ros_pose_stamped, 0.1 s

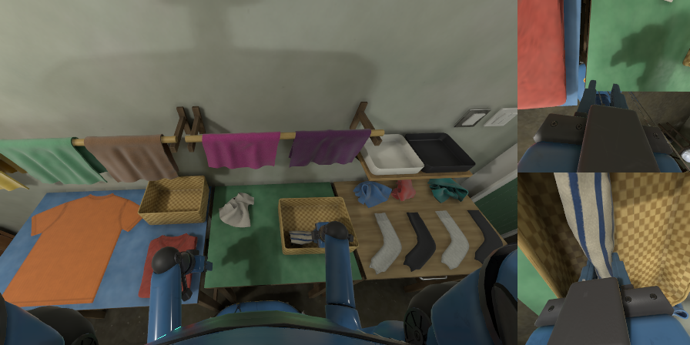R 419 -280 814, 30 0 -96, 96 -2 30, 30. L 301 187 882, 14 -26 -96, -4 -97 26, 29. Base. Head -3 52. Camera 106 -4 1684, 62 -3 -78, -5 -100 0
right_pose: {position: {x: 0.4188, y: -0.2800, z: 0.8142}, orientation: {x: 0.706, y: 0.692, z: 0.107, w: 0.104}}
right_gripper: {position: 0.0299}
left_pose: {position: {x: 0.3014, y: 0.1869, z: 0.8817}, orientation: {x: 0.989, y: -0.010, z: 0.070, w: 0.131}}
left_gripper: {position: 0.0288}
base: {forward: 0.0000, left: 0.0000, turn_left: 0.000}
head: {pan: -0.053, tilt: 0.900}

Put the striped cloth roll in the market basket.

right_pose: {position: {x: 0.4157, y: -0.2797, z: 0.8122}, orientation: {x: 0.709, y: 0.696, z: 0.081, w: 0.082}}
right_gripper: {position: 0.0270}
left_pose: {position: {x: 0.3013, y: 0.1868, z: 0.8815}, orientation: {x: 0.989, y: -0.010, z: 0.070, w: 0.131}}
base: {forward: -0.0001, left: 0.0000, turn_left: 0.000}
